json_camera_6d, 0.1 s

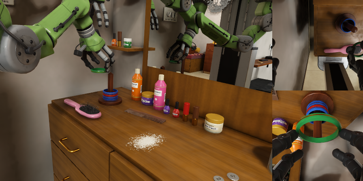R -141 -104 828, 22 67 71, -89 -17 43, 61, tips 18 -37 147, 18 41 147, -18 32 146, -18 -32 146. L -194 -312 945, -6 96 29, 67 25 -70, 126, tips 18 74 147, 18 -74 147, -18 -74 147, -18 74 147. Camera 324, 5 -96 -29
{"right": {"position": [-0.141, -0.104, 0.828], "rotation": [-0.407, 0.726, -0.554, -0.888, -0.171, 0.428], "gripper": 0.061, "thumb": [0.018, -0.037, 0.147], "index": [0.018, 0.041, 0.147], "middle": [-0.018, 0.032, 0.146], "ring": [-0.018, -0.032, 0.146]}, "left": {"position": [-0.194, -0.312, 0.945], "rotation": [0.740, -0.151, 0.656, 0.670, 0.251, -0.698], "gripper": 0.126, "thumb": [0.018, 0.074, 0.147], "index": [0.018, -0.074, 0.147], "middle": [-0.018, -0.074, 0.147], "ring": [-0.018, 0.074, 0.147]}}

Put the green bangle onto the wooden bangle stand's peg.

{"right": {"position": [-0.120, -0.114, 0.866], "rotation": [-0.405, 0.730, -0.550, -0.888, -0.171, 0.427], "gripper": 0.046, "thumb": [0.018, -0.033, 0.147], "index": [0.018, 0.035, 0.147], "middle": [-0.018, 0.033, 0.146], "ring": [-0.018, -0.033, 0.147]}, "left": {"position": [-0.194, -0.314, 0.945], "rotation": [0.737, -0.160, 0.657, 0.675, 0.243, -0.697], "gripper": 0.126, "thumb": [0.018, 0.074, 0.147], "index": [0.018, -0.074, 0.147], "middle": [-0.018, -0.074, 0.147], "ring": [-0.018, 0.074, 0.147]}}
